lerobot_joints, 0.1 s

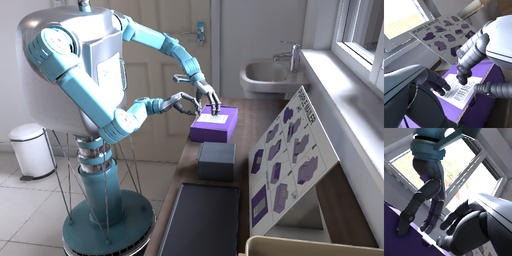R joints 42 2 -96 90 -64 -98 94, 457 55 91, 86 -6 -50, 50 -3 87, 12, tips 15 34 124, 21 60 126, 4 61 126. L joints 61 49 -78 110 43 -31 37, 499 91 69, 9 -32 -94, -77 58 -27, 71, tips 15 -5 124, 21 -90 126, 4 -90 125. Torso joints 264. Base. Camera 657 -1038 586, -17 87 -46, 98 18 -4
{"right_j1.pos": 42.2, "right_j2.pos": 1.9, "right_j3.pos": -96.0, "right_j4.pos": 89.6, "right_j5.pos": -63.7, "right_j6.pos": -98.0, "right_j7.pos": 94.1, "right_grip.pos": 12, "right_thumb_x.pos": 14.5, "right_thumb_y.pos": 33.8, "right_thumb_z.pos": 123.9, "right_index_x.pos": 20.9, "right_index_y.pos": 60.2, "right_index_z.pos": 125.6, "right_middle_x.pos": 3.8, "right_middle_y.pos": 60.7, "right_middle_z.pos": 125.7, "left_j1.pos": 61.2, "left_j2.pos": 49.0, "left_j3.pos": -77.6, "left_j4.pos": 110.1, "left_j5.pos": 42.6, "left_j6.pos": -31.0, "left_j7.pos": 37.2, "left_grip.pos": 73, "left_thumb_x.pos": 14.9, "left_thumb_y.pos": -4.6, "left_thumb_z.pos": 124.4, "left_index_x.pos": 21.1, "left_index_y.pos": -90.4, "left_index_z.pos": 125.5, "left_middle_x.pos": 3.7, "left_middle_y.pos": -90.0, "left_middle_z.pos": 125.3, "t1.pos": 264.4, "forward.pos": 0.0, "left.pos": 0.0, "turn_left.pos": 0.0}

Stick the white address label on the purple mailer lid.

{"right_j1.pos": 42.9, "right_j2.pos": 0.9, "right_j3.pos": -92.9, "right_j4.pos": 91.6, "right_j5.pos": -59.9, "right_j6.pos": -97.5, "right_j7.pos": 90.7, "right_grip.pos": 12, "right_thumb_x.pos": 14.7, "right_thumb_y.pos": 33.9, "right_thumb_z.pos": 124.0, "right_index_x.pos": 20.9, "right_index_y.pos": 59.6, "right_index_z.pos": 125.4, "right_middle_x.pos": 3.8, "right_middle_y.pos": 60.7, "right_middle_z.pos": 125.7, "left_j1.pos": 67.4, "left_j2.pos": 46.9, "left_j3.pos": -81.3, "left_j4.pos": 107.1, "left_j5.pos": 53.8, "left_j6.pos": -36.8, "left_j7.pos": 32.6, "left_grip.pos": 57, "left_thumb_x.pos": 13.9, "left_thumb_y.pos": -9.5, "left_thumb_z.pos": 124.4, "left_index_x.pos": 21.1, "left_index_y.pos": -90.6, "left_index_z.pos": 125.5, "left_middle_x.pos": 1.7, "left_middle_y.pos": -87.8, "left_middle_z.pos": 126.3, "t1.pos": 264.0, "forward.pos": 0.0, "left.pos": 0.1, "turn_left.pos": 0.0}
